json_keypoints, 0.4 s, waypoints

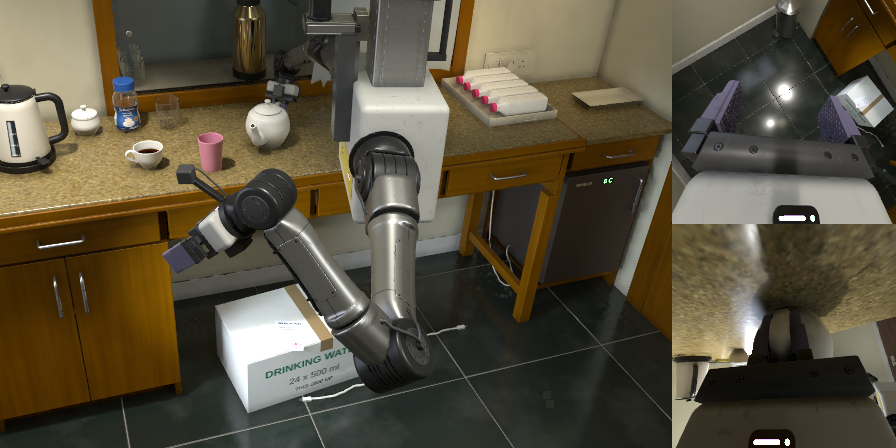R 207 -804 58, 19 43 -88, -92 40 -1, 17. L 395 456 427, 68 -31 -67, -46 -89 -5, 94. Base. Camera 303 1462 1130, -11 -83 -55, -99 10 5
{"right": {"points": [183.6, -855.4, 163.3, 223.7, -811.1, 57.7, 189.8, -796.4, 57.4]}, "left": {"points": [314.4, 492.6, 507.4, 369.5, 404.9, 424.2, 421.4, 506.3, 430.0]}, "base": [0.0, 0.0, 0.000]}

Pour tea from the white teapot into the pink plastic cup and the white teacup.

{"right": {"points": [186.5, -854.4, 163.8, 232.7, -813.6, 57.5, 184.1, -792.5, 57.6]}, "left": {"points": [314.5, 492.1, 507.2, 369.7, 404.4, 424.0, 421.6, 505.7, 429.7]}, "base": [-0.2, -0.1, 0.001]}
